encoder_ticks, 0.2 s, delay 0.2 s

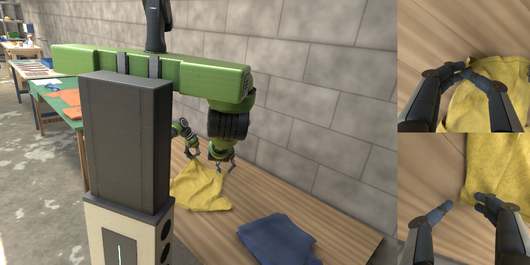R joints -17 43 40 -39 -81 -87, 704 -99 32, 2 3 -100, -34 94 2, 39, tips 0 -28 146, 12 28 147, -12 27 147. L joints -4 28 73 39 -84 93, 687 111 79, 23 1 -97, 4 -100 0, 0, tips 0 5 141, 12 -6 144, -12 -6 145. Torso joints 643. Base. Camera -633 -384 850, 87 31 -39, 36 -93 7
1855,2541,2500,1604,1121,1061,39,0,-28,146,12,28,147,-12,27,147,2000,2363,2881,2488,1092,3107,0,0,5,141,12,-6,144,-12,-6,145,643,0,0,2048

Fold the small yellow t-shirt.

1856,2524,2581,1609,1070,1019,38,0,-28,146,12,27,147,-12,28,147,2001,2368,2923,2486,1054,3137,0,0,-13,131,12,11,136,-12,11,135,616,0,0,2048
